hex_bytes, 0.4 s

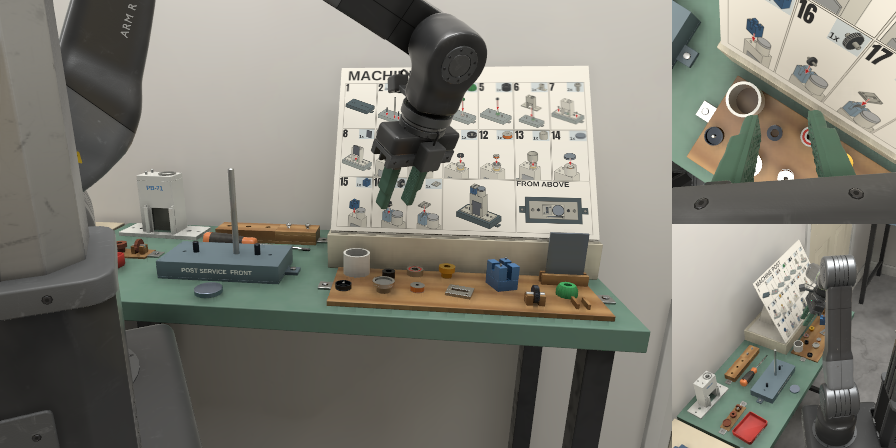R 90 170 714, -21 90 38, 87 0 49, 36. Camera 303, 0 28 96, 100 1 0

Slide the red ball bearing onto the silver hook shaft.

5DE92DA75690883AE2AB2
